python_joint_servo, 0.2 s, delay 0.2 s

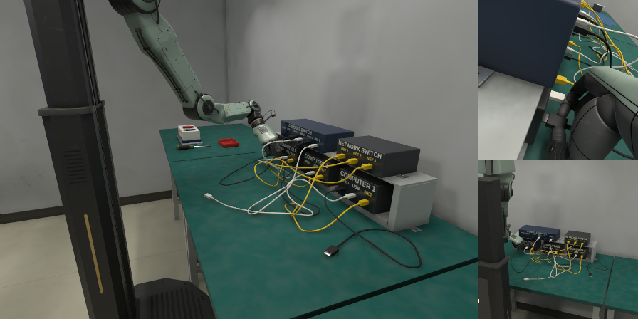R joints -34 28 61 -41 -101 133, 623 178 841, 32 -7 -95, -11 -99 3, 5, tips 21 39 128, 24 73 130, 8 54 76, -13 52 67. Torso joints 720. Base. Camera 97 -923 1211, 28 91 -30, 95 -30 -2
arm.servo_j([-0.598, 0.486, 1.060, -0.716, -1.765, 2.323])
arm.gripper.move(0.005)
arm.move_thumb(0.021, 0.039, 0.128)
arm.move_index(0.024, 0.073, 0.130)
arm.move_middle(0.008, 0.054, 0.076)
arm.move_ring(-0.013, 0.052, 0.067)
torso.move(0.720)
base.move(0.000, 0.000, 0.000)

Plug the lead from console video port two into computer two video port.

arm.servo_j([-0.594, 0.478, 1.072, -0.713, -1.756, 2.325])
arm.gripper.move(0.000)
arm.move_thumb(0.024, 0.051, 0.124)
arm.move_index(0.026, 0.061, 0.124)
arm.move_middle(0.008, 0.053, 0.076)
arm.move_ring(-0.013, 0.051, 0.067)
